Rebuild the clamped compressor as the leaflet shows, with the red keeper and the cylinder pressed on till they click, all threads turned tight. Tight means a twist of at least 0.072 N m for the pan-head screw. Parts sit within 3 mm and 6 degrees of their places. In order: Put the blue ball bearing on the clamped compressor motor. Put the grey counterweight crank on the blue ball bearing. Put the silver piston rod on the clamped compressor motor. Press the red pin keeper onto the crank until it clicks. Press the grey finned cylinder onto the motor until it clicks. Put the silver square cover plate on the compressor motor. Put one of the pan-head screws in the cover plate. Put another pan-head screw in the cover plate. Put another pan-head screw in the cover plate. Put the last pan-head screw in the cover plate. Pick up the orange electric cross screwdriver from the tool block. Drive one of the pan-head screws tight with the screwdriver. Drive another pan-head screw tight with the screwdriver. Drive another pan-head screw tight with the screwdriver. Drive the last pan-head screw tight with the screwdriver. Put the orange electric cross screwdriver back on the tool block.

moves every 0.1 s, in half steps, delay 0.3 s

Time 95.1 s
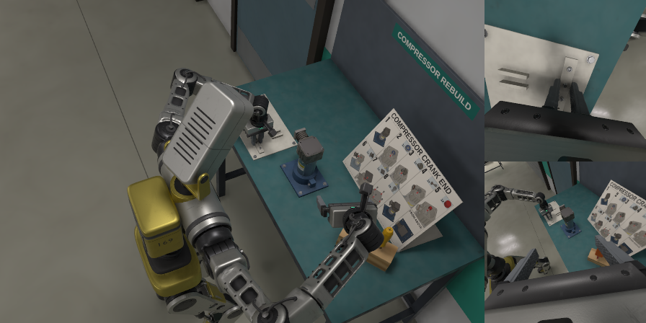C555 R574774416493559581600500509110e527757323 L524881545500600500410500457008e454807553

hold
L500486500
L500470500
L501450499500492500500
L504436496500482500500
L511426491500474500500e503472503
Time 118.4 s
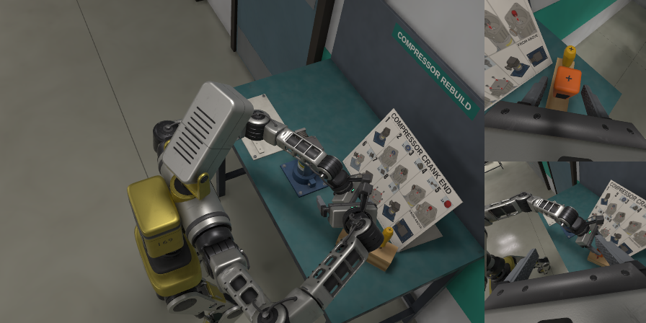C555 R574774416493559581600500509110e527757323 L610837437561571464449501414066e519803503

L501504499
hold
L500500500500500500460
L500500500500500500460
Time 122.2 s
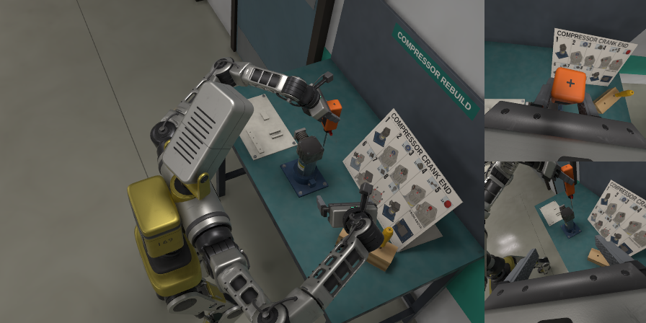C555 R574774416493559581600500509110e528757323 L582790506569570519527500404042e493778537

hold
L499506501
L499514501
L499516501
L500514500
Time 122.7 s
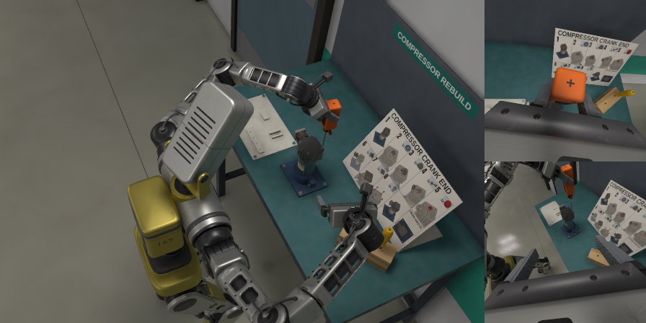C555 R574774416493559581600500509110e527757323 L582790506569570519527500404042e492779538

L500514500
L500516500
hold
L504518501500500503500
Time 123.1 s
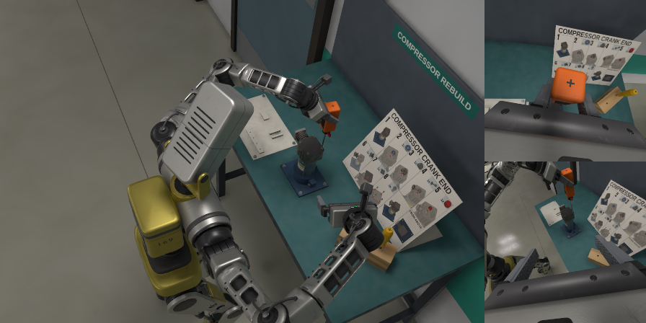C555 R574774416493559581600500509110e527757323 L582793506569570519527500404042e491780538

hold
hold
hold
L503518500
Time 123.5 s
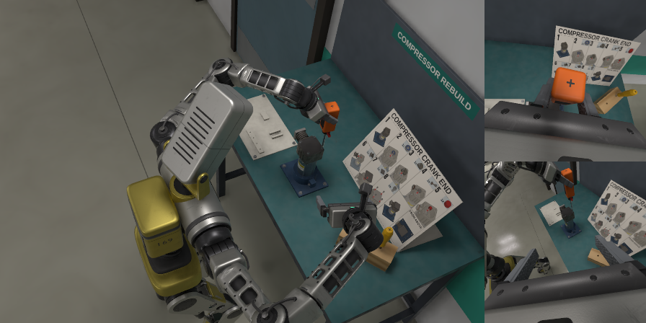C555 R574774416493559581600500509110e528757323 L581793506569569519527500404042e491781539

L503520500e496498502
Le496498502
hold
hold
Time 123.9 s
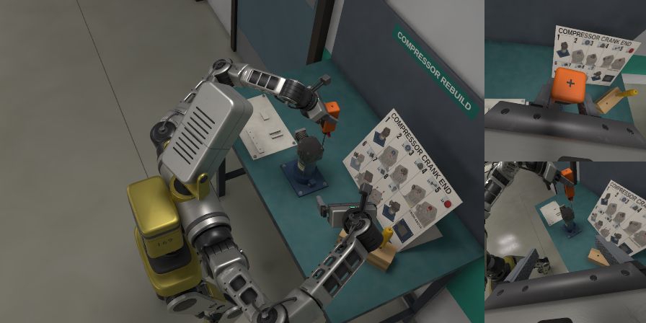C555 R574774416493559581600500509110e528757323 L581793506569570519527500404042e491781539

hold
L504520501
hold
L501518501
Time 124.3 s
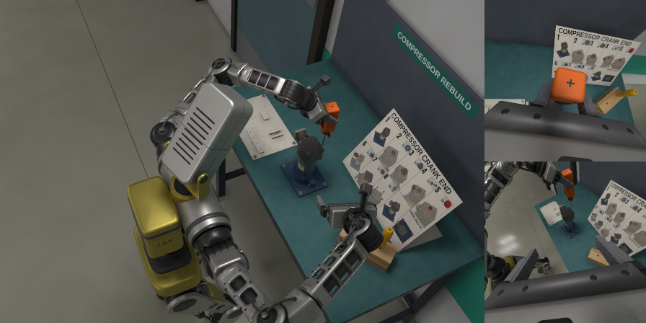C555 R574774416493559581600500509110e527757323 L581794506569569519527500404042e491780539

hold
L503520503
hold
hold
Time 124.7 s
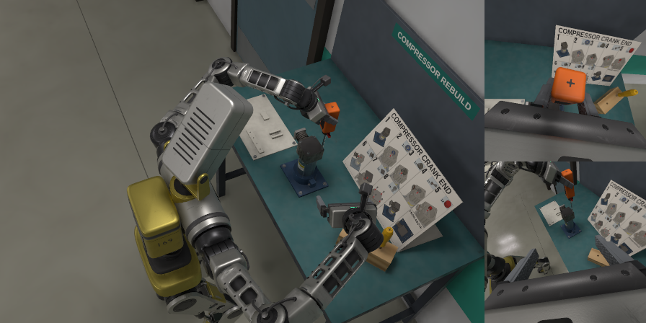C555 R574774416493559581600500509110e527757323 L582794506569569519527500404042e491780539

hold
hold
L501520501
hold
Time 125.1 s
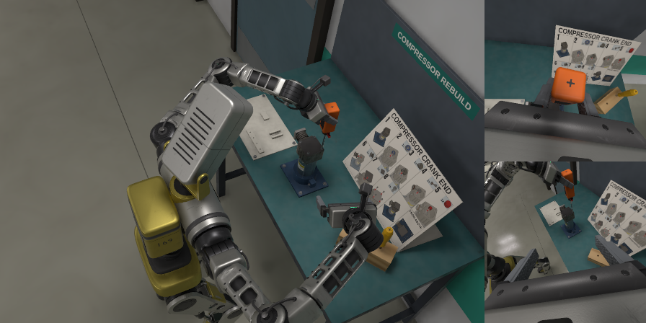C555 R574774416493559581600500509110e527757323 L581794506570569519527500404042e491780539

hold
hold
hold
hold
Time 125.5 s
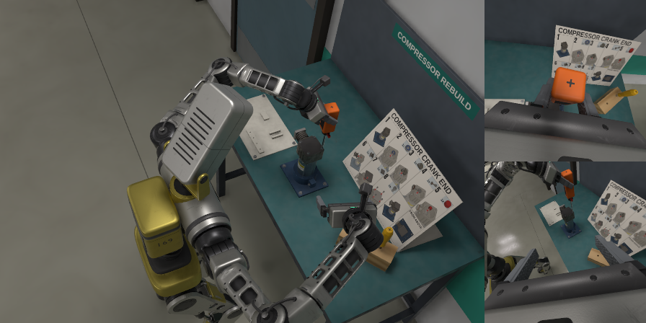C555 R574774416493559581600500509110e527757323 L581794506570569519527500404042e490780539

hold
hold
hold
hold
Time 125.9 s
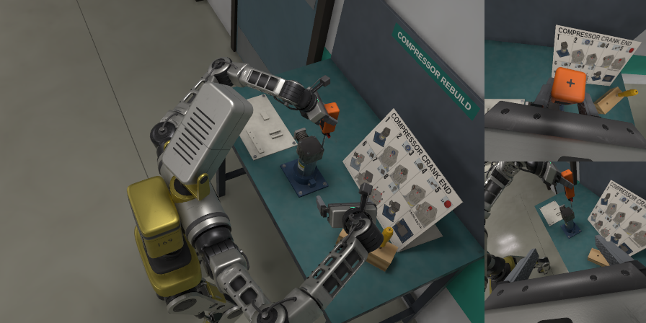C555 R574774416493559581600500509110e527757323 L581794506570569519527500404042e491780539

hold
hold
hold
hold
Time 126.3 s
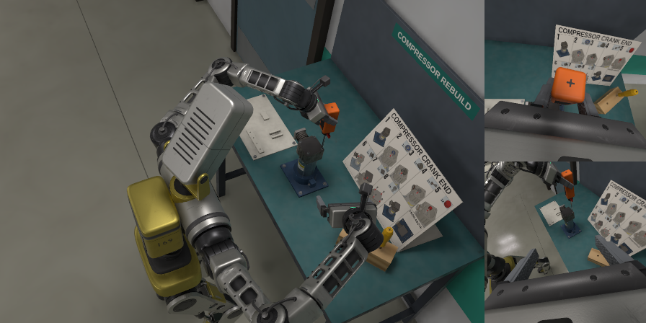C555 R574774416493559581600500509110e527757323 L581794506570569519527500404042e491780539

L503516500
hold
hold
hold
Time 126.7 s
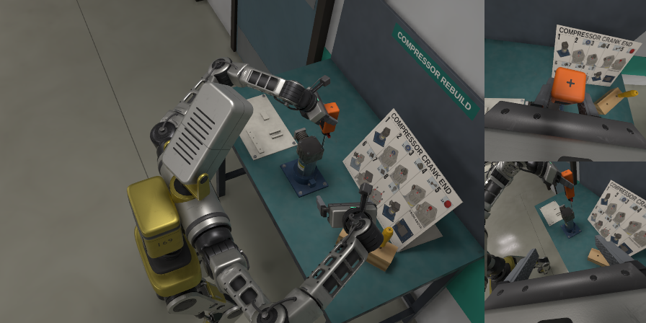C555 R574774416493559581600500509110e527757323 L581794506569569520528499404042e491780539

hold
hold
hold
hold
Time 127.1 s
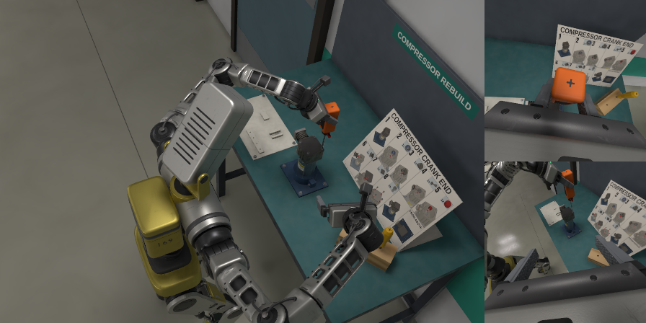C555 R574774416493559581600500509110e527757323 L582794507569570520529499404042e491780539

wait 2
L503508500500500503500
L503498500500498503500
L501486501500498503500
L496474502
L471474508
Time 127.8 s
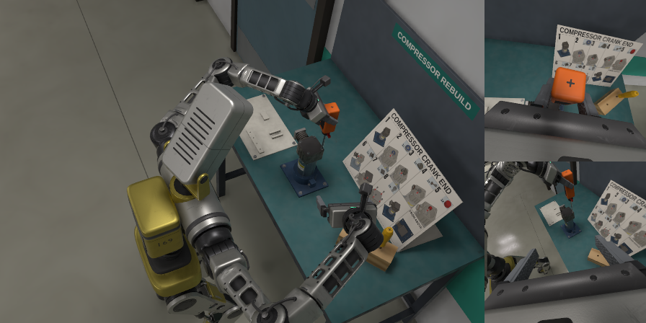C555 R574774416493559581600500509110e527757323 L582794506569569520529499404042e491780538

L447490516501502499500
L434496524501504499500
L433496522500504500500
L445498518
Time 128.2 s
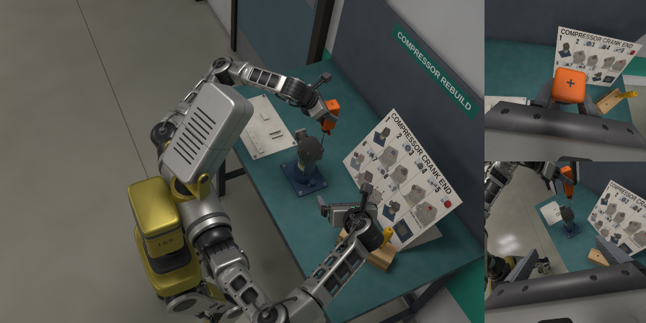C555 R575774416493559581600500509110e527757323 L580791507568571521530500404042e490778539

L461498513
L479498508
L493498502500502500500
hold
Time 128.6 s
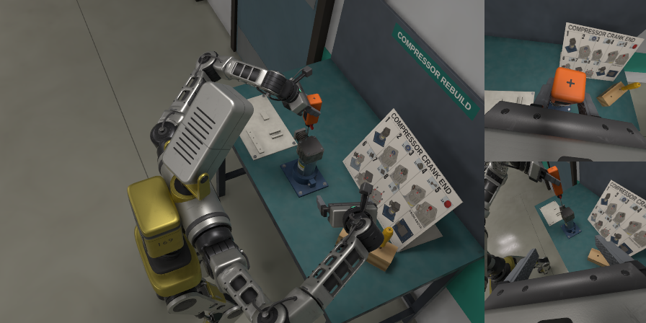C555 R574774416493559581600500509110e527757323 L566790512569570520527500404042e479780546

hold
hold
L501504501
L501510501
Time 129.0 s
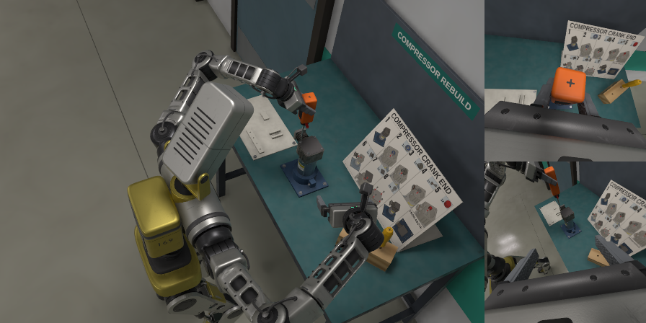C555 R574774416493559581600500509110e527757323 L563790513569570519527500404042e476780547

L500514500
L500514500
L500514500
L500514500
L501516501
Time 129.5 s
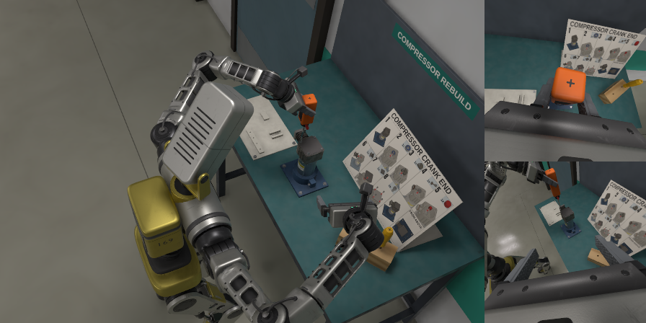C555 R574774416493559581600500509110e527757323 L564793513569570519526500404042e476781547

hold
hold
hold
hold
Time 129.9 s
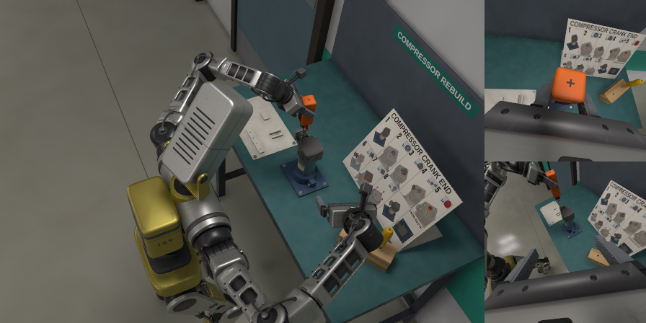C555 R574774416493559581600500509110e527757323 L563793513569570519527500404042e476782547

L503518503
hold
hold
L504518501
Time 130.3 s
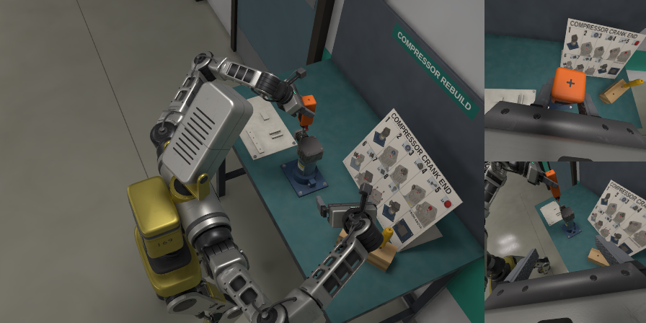C555 R574774416493559581600500509110e527757323 L563793513569570519527500404042e476782547

hold
hold
hold
L503518503
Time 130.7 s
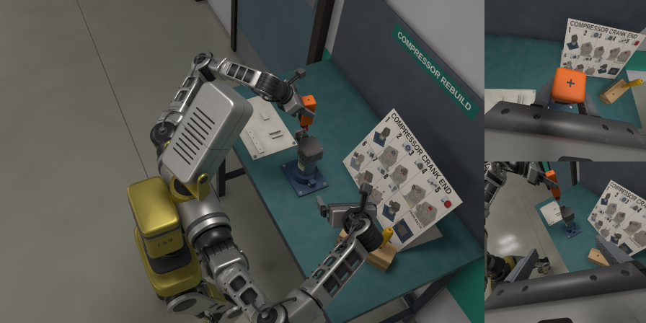C555 R574774416493559581600500509110e527757323 L563793513569570519527500404042e476782547

hold
L504518501
L504518501
hold
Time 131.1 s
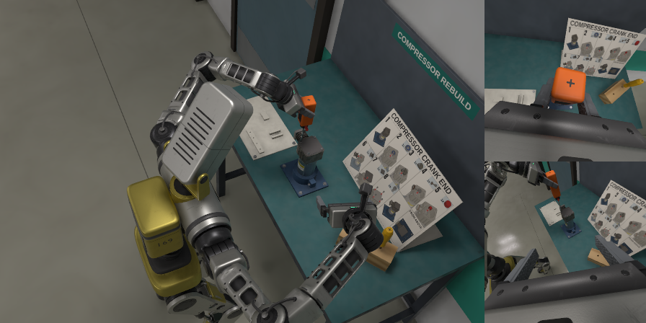C555 R574774416493559581600500509110e527757323 L563794513569570519527500404042e476782547

L503520503
hold
hold
hold
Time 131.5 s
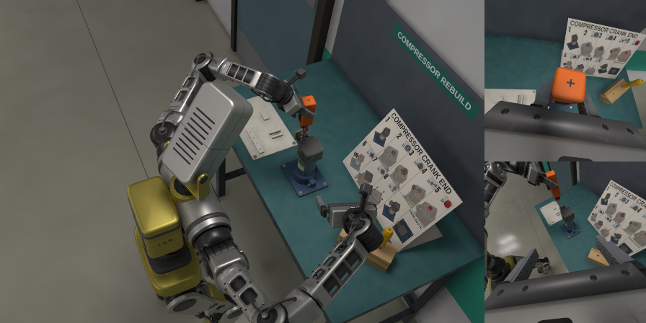C555 R574774416493559581600500509110e527757323 L563794513569570519527500404042e476782547

hold
hold
hold
hold
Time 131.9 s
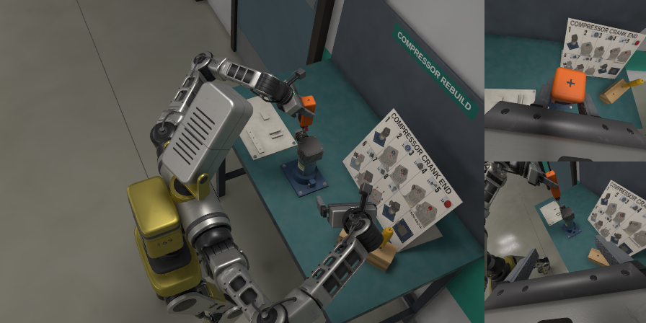C555 R574774416493559581600500509110e527757323 L563794513569569519527500404042e475782547

hold
hold
hold
hold
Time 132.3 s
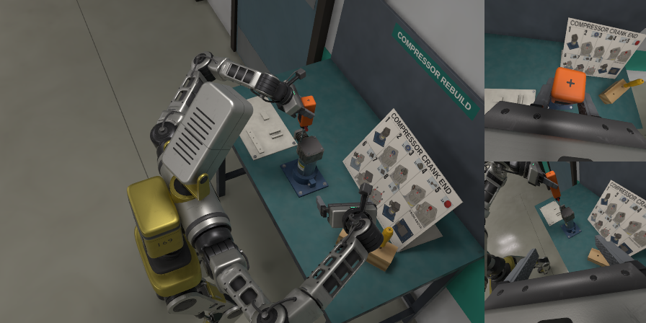C555 R574774416493559581600500509110e527757323 L563794513569570519527500404042e475783547

hold
hold
hold
hold
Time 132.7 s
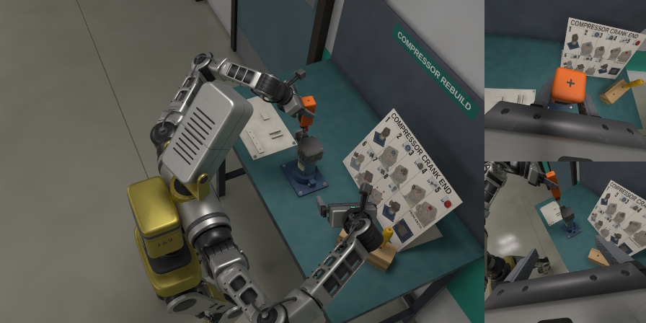C555 R574774416493559581600500509110e527757323 L563794513569570519527500404042e475783547

hold
hold
hold
hold
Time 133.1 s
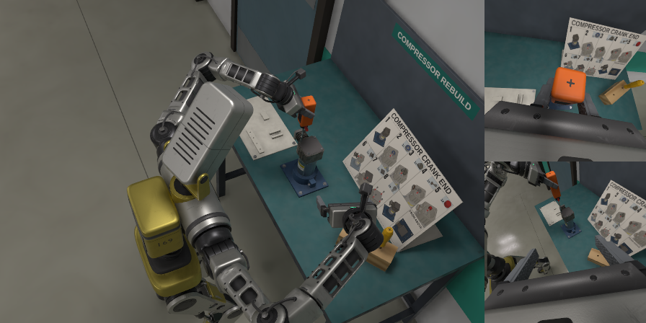C555 R574774416493559581600500509110e527757323 L563794513569570520528499404042e476783547

L503506500501502501500
L503496500501498501500
L503484500501498501500
L503472494
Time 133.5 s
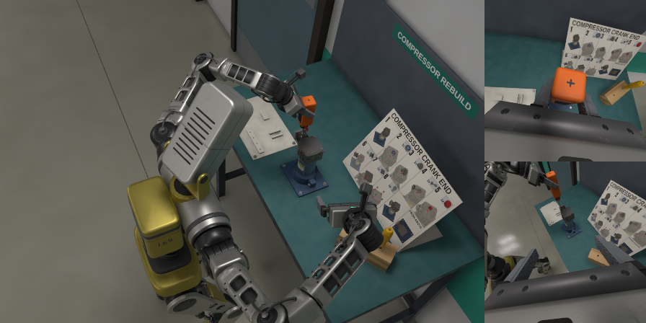C555 R574774416493559581600500509110e527757323 L563794513569570520529499404042e476782547

L513474468501502499500
L525488444500504500500
L527496441500504500500
L521496454500504500500
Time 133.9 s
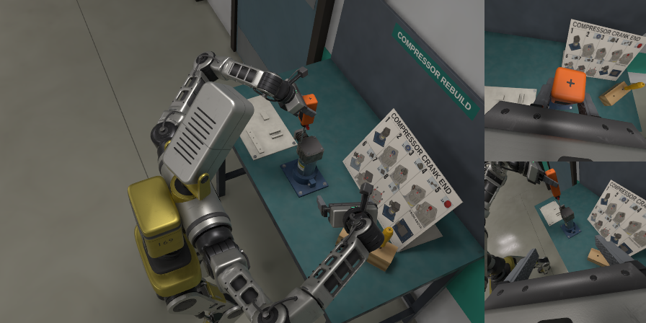C555 R575774416493559581600500509110e527757323 L564792513568570521530500405042e478781546

L509496476
L501498493
hold
hold
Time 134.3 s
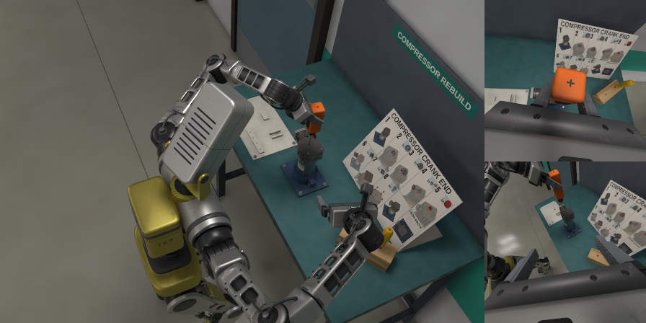C555 R575774416493559581600500509110e527757323 L569790501568571519527500404042e487778541

L500508500
L500516500
L500518500
L500514500
L499514499
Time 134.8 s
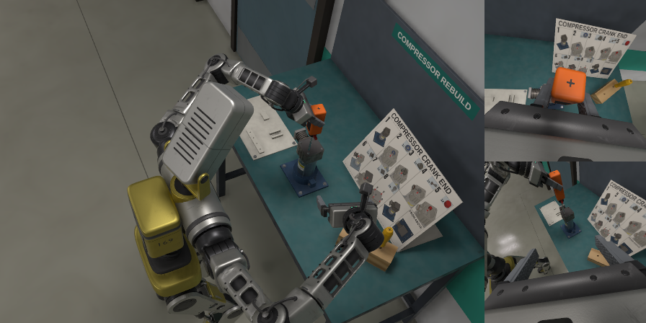C555 R574774416493559581600500509110e527757323 L570791500568571519527500404042e487778540

L500518500
L501520501
hold
hold
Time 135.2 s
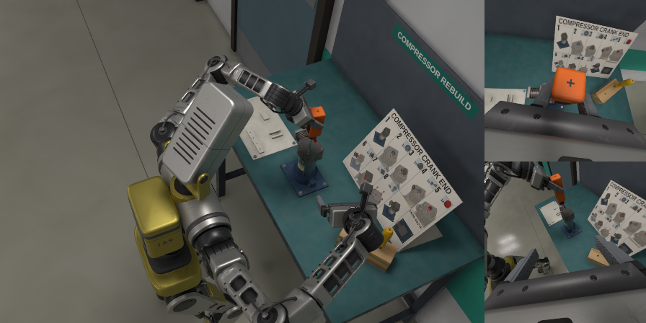C555 R574774416493559581600500509110e527757323 L569793500569570519527500404042e487780541

hold
hold
L504522501
hold
